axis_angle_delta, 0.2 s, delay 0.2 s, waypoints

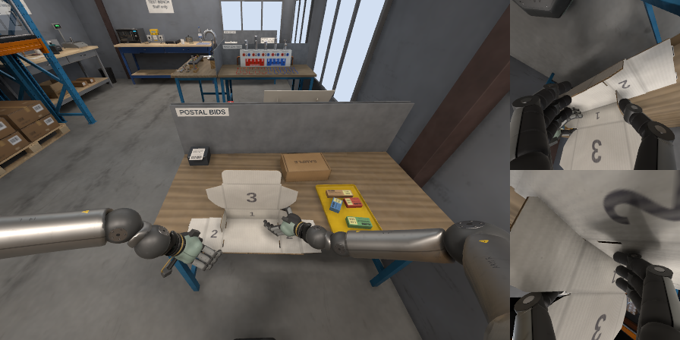R 603 -100 47, 69 53 -49, -72 57 -39, 69, tips 0 -47 145, 23 35 146, 0 39 146, -23 40 146. L 431 160 119, 32 -34 -88, 71 70 -1, 72, tips 0 46 145, 23 -43 146, 0 -44 146, -23 -43 147. Base. Camera 138 -2 745, 75 -2 -66, -3 -100 0

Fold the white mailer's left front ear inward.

right position: -0.3 -0.1 -0.7; rotation: -0.97 0.19 -0.14 0.7; gripper: 6.8; thumb: 0.0 0.1 0.0; index: 0.0 0.5 0.1; middle: 0.0 0.0 0.0; ring: 0.0 0.0 0.0
left position: -4.5 -0.6 -2.1; rotation: -0.15 0.02 0.99 13.2; gripper: 7.3; thumb: 0.0 0.0 0.0; index: 0.0 0.0 0.0; middle: 0.0 0.0 0.0; ring: 0.0 0.0 0.0
base: 0.0 0.0 0.0
